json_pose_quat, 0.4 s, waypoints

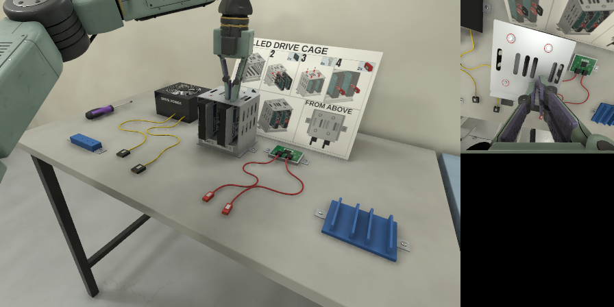R 795 -85 164, 0 0 -100, 12 -99 0, 5. Base. Camera 202 -330 368, 80 32 -51, 40 -92 4
{"arm": {"position": [0.795, -0.085, 0.164], "rotation": [0.001, 0.998, 0.062, 0.002], "gripper": 0.005}, "base": [0.000, 0.000, 0.000]}

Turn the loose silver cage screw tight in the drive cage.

{"arm": {"position": [0.794, -0.091, 0.158], "rotation": [0.000, 0.917, -0.398, -0.001], "gripper": 0.006}, "base": [-0.001, 0.000, 0.000]}
